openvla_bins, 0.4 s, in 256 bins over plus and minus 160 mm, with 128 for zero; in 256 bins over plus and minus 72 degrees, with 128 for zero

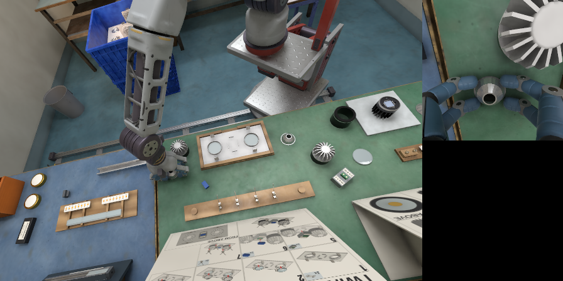R -136 117 719, 17 46 87, 97 -22 -8, 30, tips 18 -28 131, 18 18 132, -18 24 130, -18 -27 131. Base. Camera 655, -17 -46 -87

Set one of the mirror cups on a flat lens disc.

128 127 125 128 128 128 26 128 132 127 128 127 127 128 123 126 128 132 126 128 128 128
